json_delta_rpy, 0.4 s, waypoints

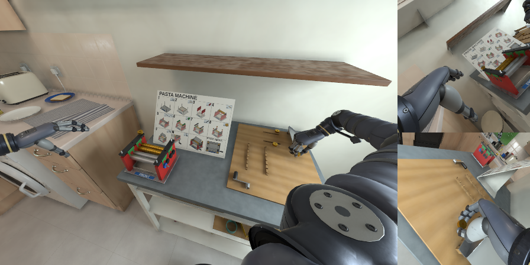R 230 -712 45, 0 -1 -100, 53 85 0, 17, tips 14 30 124, 24 61 125, 6 63 125, -10 42 57, -22 42 51. L 703 140 194, 19 -54 -82, -27 78 -57, 96, tips 15 12 123, 21 -106 124, 4 -106 125, -13 -107 122, -28 -104 102. Base. Head -33 39. Camera 122 -48 545, 65 -43 -63, -55 -84 0

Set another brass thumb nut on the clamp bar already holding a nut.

{"right": {"position": {"x": 38.5, "y": 77.8, "z": 38.2}, "rotation": {"roll": -3.1, "pitch": -0.1, "yaw": 0.7}, "grip": 0.02, "thumb": {"thumb_x": 1.5, "thumb_y": 14.1, "thumb_z": -3.7}, "index": {"index_x": -1.3, "index_y": -7.5, "index_z": -2.3}, "middle": {"middle_x": -0.3, "middle_y": -6.0, "middle_z": -2.3}, "ring": {"ring_x": -0.2, "ring_y": 0.2, "ring_z": -0.1}, "little": {"little_x": 0.7, "little_y": -0.9, "little_z": 0.5}}, "left": {"position": {"x": -0.4, "y": 0.8, "z": 0.3}}, "base": {"forward": -0.1, "left": 0.0, "turn_left": 0.0}, "head": {"pan": 0.1, "tilt": 0.0}}
